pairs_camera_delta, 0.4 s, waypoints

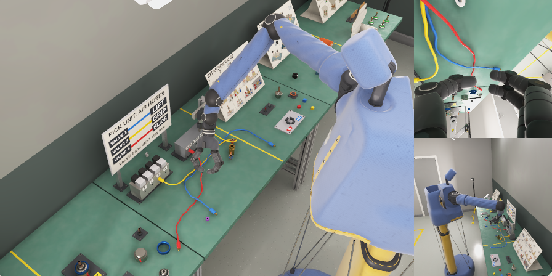R -5 163 2064, -6 99 15, 90 12 -42, 23, tips 0 -24 159, 15 22 160, -15 22 160. Camera 1699, 0 -70 -71

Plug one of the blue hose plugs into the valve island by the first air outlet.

position x=+4 y=+48 z=-28 rotation rx=+5.0 ry=-22.4 rz=-22.1 grip=+1 index index_x=+0 index_y=+1 index_z=+0 middle middle_x=+0 middle_y=+0 middle_z=+0
